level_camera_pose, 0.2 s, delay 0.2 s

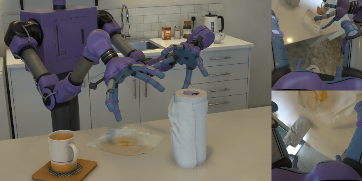R 6 469 1408, 55 71 -44, 63 0 78, 195, tips 0 -137 159, 137 0 162, 0 137 162, -137 0 162. L 145 449 1690, -55 44 -71, -35 -89 -29, 195, tips 0 110 179, 145 0 159, 0 -110 179, -146 0 157. Camera 1633, -1 29 96, 100 2 0
R502617602555571456563500578195t500500500i500500500m500500500r500500500 L536612672445544429465411471195t500500500i500500500m500500500r500500500

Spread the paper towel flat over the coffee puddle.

R498614592555570456563500578195i501500499m500501499r499500500 Li502500498
